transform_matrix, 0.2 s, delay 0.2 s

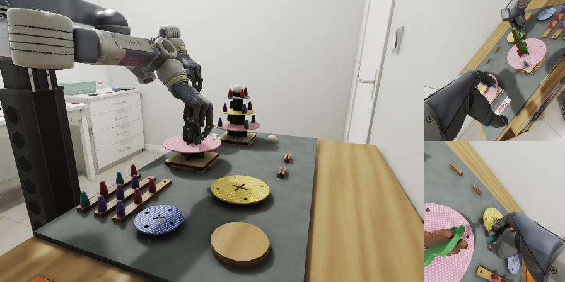R 523 0 134, 0 -18 -98, 100 0 0, 11, tips 15 33 124, 24 59 126, 6 59 126, -10 40 64, -21 40 57. L 334 309 219, 0 0 -100, -94 33 0, 81, tips 15 1 124, 23 -95 125, 6 -95 125, -10 -41 66, -22 -39 59. Base. Camera 822 -595 326, -38 88 -30, 92 39 0
right matrix: -0.004 1.000 -0.002 0.523 0.984 0.003 -0.177 0.000 -0.177 -0.003 -0.984 0.134; gripper: 0.011; thumb: 0.015 0.033 0.124; index: 0.024 0.059 0.126; middle: 0.006 0.059 0.126; ring: -0.010 0.040 0.064; little: -0.021 0.040 0.057
left matrix: -0.334 -0.943 -0.003 0.334 -0.943 0.334 0.002 0.309 -0.001 0.003 -1.000 0.219; gripper: 0.081; thumb: 0.015 0.001 0.124; index: 0.023 -0.095 0.125; middle: 0.006 -0.095 0.125; ring: -0.010 -0.041 0.066; little: -0.022 -0.039 0.059
base: 0.000 0.000 0.000

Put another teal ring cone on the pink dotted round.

right matrix: 0.201 0.979 -0.034 0.530 0.964 -0.204 -0.169 0.088 -0.172 0.002 -0.985 0.154; gripper: 0.007; thumb: 0.015 0.035 0.124; index: 0.023 0.058 0.125; middle: 0.006 0.058 0.125; ring: -0.010 0.040 0.063
left matrix: -0.334 -0.943 -0.002 0.334 -0.943 0.334 0.001 0.309 0.000 0.002 -1.000 0.219; thumb: 0.015 0.002 0.124; index: 0.023 -0.095 0.126; middle: 0.005 -0.095 0.125; little: -0.021 -0.040 0.059
